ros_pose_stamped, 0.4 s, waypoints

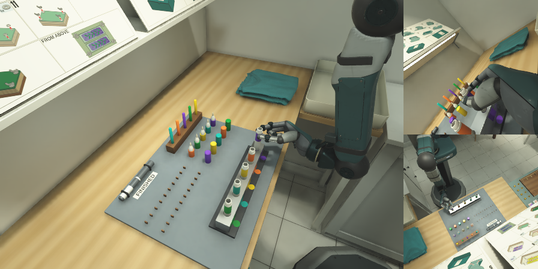R 542 -62 914, 90 43 -7, 43 -90 -5, 5, tips 15 33 124, 16 60 125, 7 45 62. Camera 434 451 1383, 38 -62 -68, -87 -49 -4
pose: {position: {x: 0.5420, y: -0.0619, z: 0.9135}, orientation: {x: -0.716, y: -0.147, z: -0.662, w: 0.168}}
gripper: {position: 0.0049}
thumb: {thumb_x: 0.0152, thumb_y: 0.0326, thumb_z: 0.1238}
index: {index_x: 0.0162, index_y: 0.0597, index_z: 0.1249}
middle: {middle_x: 0.0065, middle_y: 0.0452, middle_z: 0.0623}

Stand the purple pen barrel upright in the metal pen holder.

pose: {position: {x: 0.5417, y: -0.0623, z: 0.8895}, orientation: {x: -0.716, y: -0.148, z: -0.661, w: 0.168}}
gripper: {position: 0.0000}
thumb: {thumb_x: 0.0172, thumb_y: 0.0456, thumb_z: 0.1198}
index: {index_x: 0.0176, index_y: 0.0488, index_z: 0.1210}
middle: {middle_x: 0.0065, middle_y: 0.0452, middle_z: 0.0622}
